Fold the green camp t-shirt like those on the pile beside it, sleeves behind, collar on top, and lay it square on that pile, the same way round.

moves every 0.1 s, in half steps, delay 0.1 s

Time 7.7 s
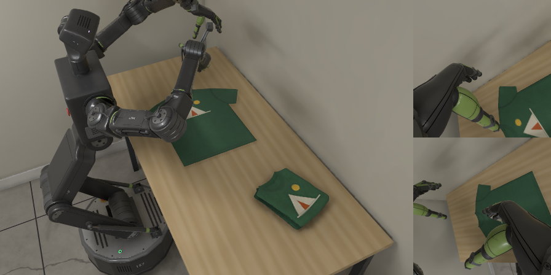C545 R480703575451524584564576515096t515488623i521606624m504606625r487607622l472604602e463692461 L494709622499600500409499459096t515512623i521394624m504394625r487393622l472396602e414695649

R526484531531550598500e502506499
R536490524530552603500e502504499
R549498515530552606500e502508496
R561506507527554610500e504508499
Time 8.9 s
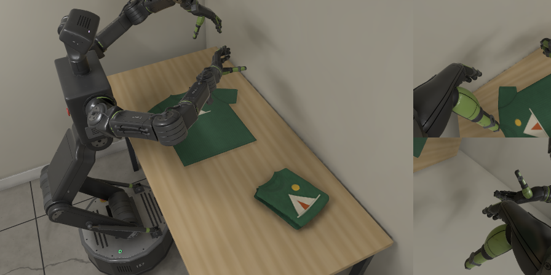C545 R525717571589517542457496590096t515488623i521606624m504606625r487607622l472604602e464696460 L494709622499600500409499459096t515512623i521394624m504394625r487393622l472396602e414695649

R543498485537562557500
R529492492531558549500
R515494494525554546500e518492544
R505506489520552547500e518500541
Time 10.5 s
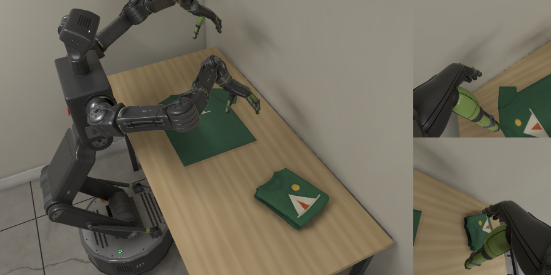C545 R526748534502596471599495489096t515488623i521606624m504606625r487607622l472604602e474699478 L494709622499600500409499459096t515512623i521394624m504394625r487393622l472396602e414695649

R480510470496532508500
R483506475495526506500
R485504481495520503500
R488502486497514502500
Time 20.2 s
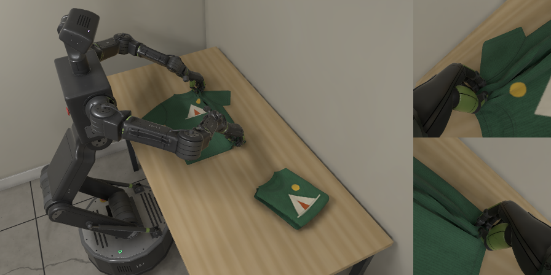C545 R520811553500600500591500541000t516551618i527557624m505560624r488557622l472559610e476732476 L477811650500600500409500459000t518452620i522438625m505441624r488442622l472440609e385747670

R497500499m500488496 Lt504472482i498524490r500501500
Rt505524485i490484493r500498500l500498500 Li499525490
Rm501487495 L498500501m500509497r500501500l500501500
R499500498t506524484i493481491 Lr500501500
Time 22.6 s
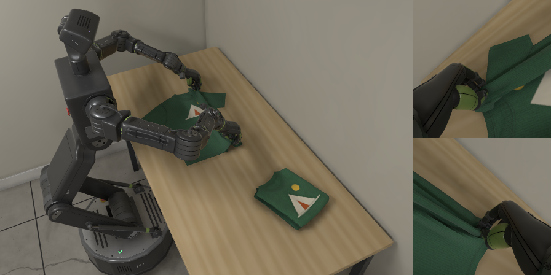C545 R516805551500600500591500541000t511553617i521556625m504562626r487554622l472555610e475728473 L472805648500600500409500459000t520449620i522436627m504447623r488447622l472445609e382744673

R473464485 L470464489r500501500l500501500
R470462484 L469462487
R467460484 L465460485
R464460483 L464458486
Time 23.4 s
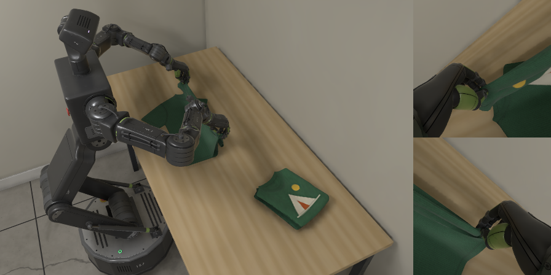C545 R502788545500600500591500541000t511553617i521556625m504562626r487554622l472555610e470722461 L458788642501600500409500459000t520448620i523436627m504447623r488448622l472446609e373738677

R463456482 L461456483
R463458482 L461456483e486478505
R464458483 L463458485e486478505
R464460483 L465460485e488480504
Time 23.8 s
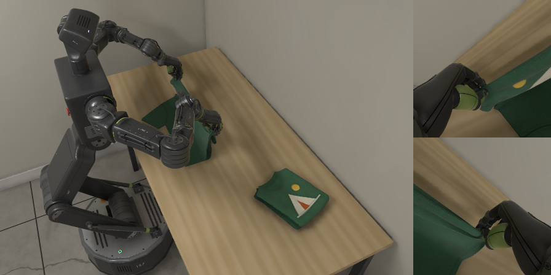C545 R494779542500600500591500541000t511553617i521556625m504562626r487554622l472555610e467718456 L450779639501600500409501459000t520448620i523436627m504447623r488448622l472446609e369733678

R465460485 L465460485e488482504
R468462486 L466462487
R470466484 L468466488
R471468486 L472468488
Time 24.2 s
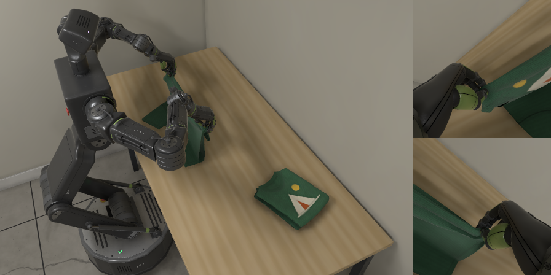C545 R487771538500600500591500541000t511553617i521556625m504562626r487554622l472555610e463715452 L443771636501600500409500459000t520448620i523436627m504447623r488448622l472446609e366730679

R473470489 L475470488
R476472490 L476472490
R479476490 L478476493
R483480493 L481480494
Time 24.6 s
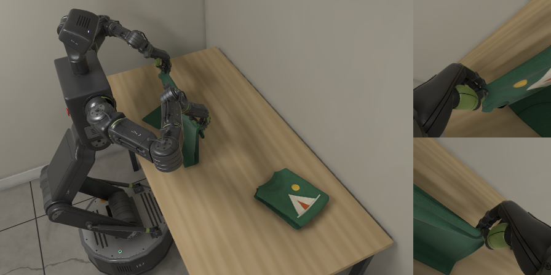C545 R482765536500600500591500541000t511553617i521556625m504562626r487554622l472555610e461713449 L438765633501600500409500459000t520448620i523436627m504447623r488448622l473446609e364727680

R485484493 L485484493
L492490496
L496496498
hold
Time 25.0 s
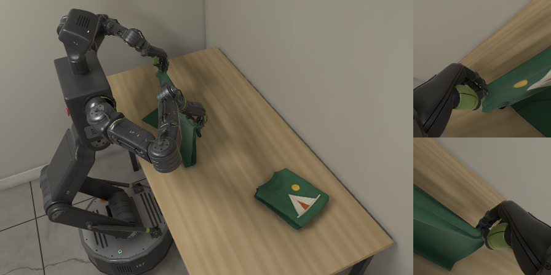C545 R480763535500600500591500541000t511553617i521556625m504562626r487554622l472555610e460713448 L436763632500600500409500459000t520448620i523436627m504447623r488448622l472446609e363726680

hold
hold
hold
hold
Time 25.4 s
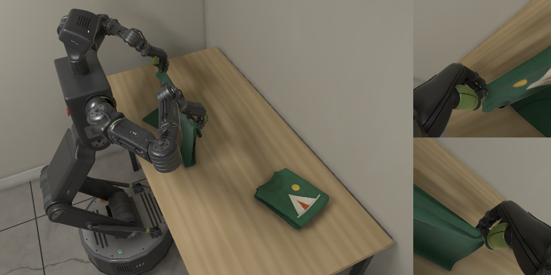C545 R480763535500600500591500541000t511553617i521556625m504562626r487554622l472555610e460713448 L436763632500600500409500459000t520448620i523436627m504447623r488448622l473446609e363726680

hold
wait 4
R503502501 L501502502
R507506503 L508506504
R511510505 L511510505
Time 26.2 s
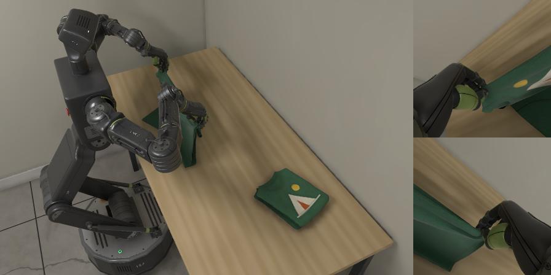C545 R480764536500600500591500541000t511553617i521556625m504562626r487554622l472555610e460713448 L437763633500600500409500459000t520448620i523436627m504447623r488448622l473446609e363726680

R512512506 L511512505
R513514505 L513514505
R516516506 L516516509
R517518507 L518518509
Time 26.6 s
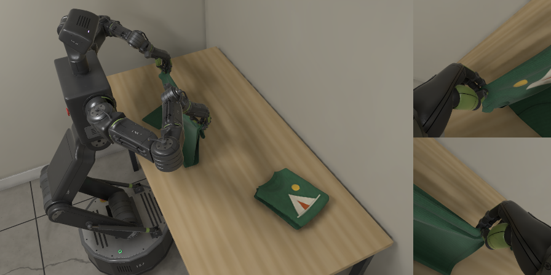C545 R484767537500600500591500541000t511553617i521556625m504562626r487554622l472555610e461714450 L440767634500600500409500459000t520448620i523436627m504447623r488448622l473446609e364727680

R518520509 L518520509
R521520510e510502510 L521522510
R523522508e509500513 L521522510
R524524510 L524524510
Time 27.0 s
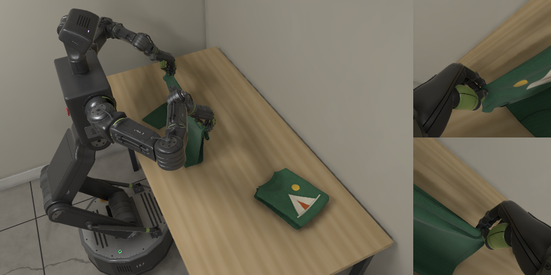C545 R488772539500600500591500541000t511553617i521556625m504562626r487554622l472555610e463715452 L445771636500600500409500459000t520448620i523436627m504447623r488448622l473446609e366729679

R524526510 L525526512
R525526512498500501500 L525528512499500503500
R526530513498500504500 L525530512499500506500e519506496
R529530514497500507500 L529530514497498507500e525502495
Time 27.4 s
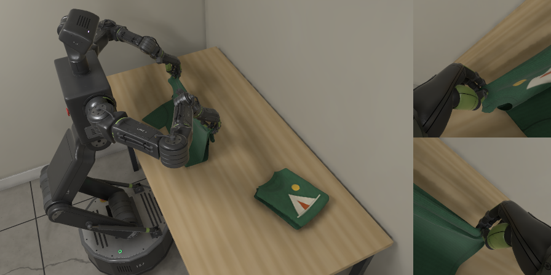C545 R494778542499600499591502541000t511553617i521556625m504562626r487554622l472555610e466716455 L450778639498600499409498460000t520448620i523436627m504447623r488448622l473446609e369732679

R531530513497500509500 L531528513496498508500e525508495
R531530513497500509500 L529530514496500508500
R531530513496500508500 L531530513496500508500
R529530514496500508500 L531530513496500508500
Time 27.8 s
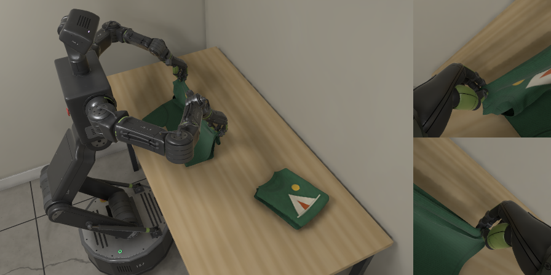C545 R501785545492600496591509541000t511553617i521556625m504562626r487554622l472555610e470718461 L457785642492600496409491459000t520448620i523436627m504447623r488448622l472446609e374734677

R529530514496500508500 L531532513496500508500
R531532513497500507500m500484492 L529532514496500508500
R531530513498502508500 L529530514497500509500
R529528514497502509500 L531528513498500508500
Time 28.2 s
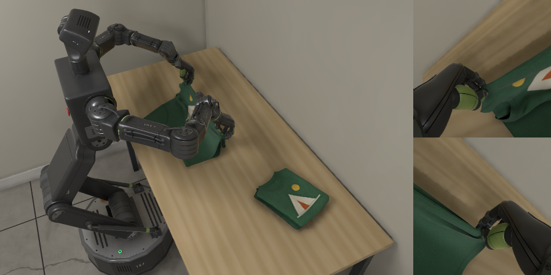C545 R508793547486599493590516541000t511553617i521556625m503562626r487554622l472555610e473720468 L464792645485599493410484460000t520448620i523436627m504447623r488448622l473446609e380737675

R529526514496500508500e515506539 L531526513497500507500
R529526514497500507500m502484493e515506539 L529526514496500508500
R528526512497500507500 L526526513497500507500
R527524511497500507500 L525524512497500507500
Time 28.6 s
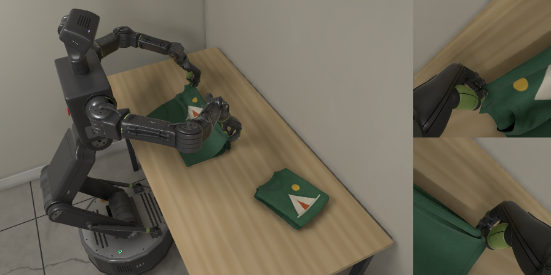C545 R514799551479597491589523540000t511553617i520556625m503561626r487554622l472555610e476722475 L470799648479597490411477460000t520448620i523436627m504447623r488448622l472446609e387739672

R527520511496500505500t509525484 L525520512497500507500
R525520512496500505500 L524518510497500507500
R522518511497500507500 L524518510498500504500
R521514510499500506500r500498500l500499500 L523516508498500504500
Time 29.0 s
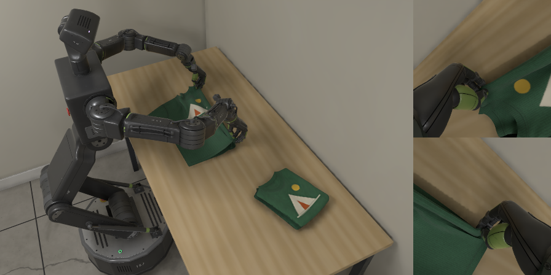C545 R520804553474596488587529539000t511554618i520557625m503562627r487554622l472555610e478725483 L476804650474596488413471461000t520448620i523436627m504447623r488448622l473446609e393741669

R520512508498500504500i499476489m502483492 L520512508498500504500
R519510506498500504500 L517510507498498504500
R515510507498500504500 L516510509498498504500
R512508506 L515508507499500503500
